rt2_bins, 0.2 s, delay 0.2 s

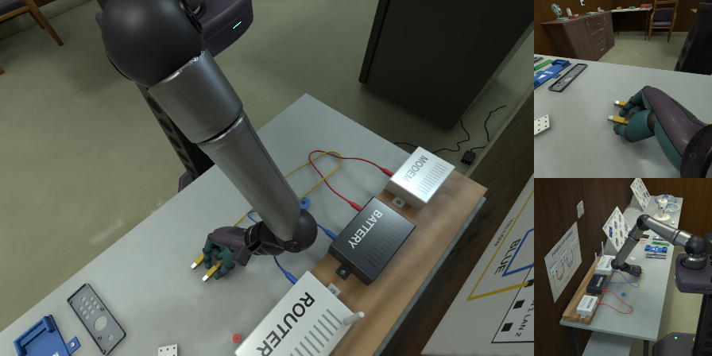R 401 -325 14, -4 -64 -77, -100 6 0, 7, tips 16 31 125, 15 62 126, 6 44 74, -10 40 66, -21 39 60. Base. Camera 621 -338 621, -38 37 -85, 77 63 -7

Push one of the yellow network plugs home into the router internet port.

0 128 128 128 128 128 128 255 128 131 127 128 125 127 128 128 128 128 128 128 128 128 128 128 128 128
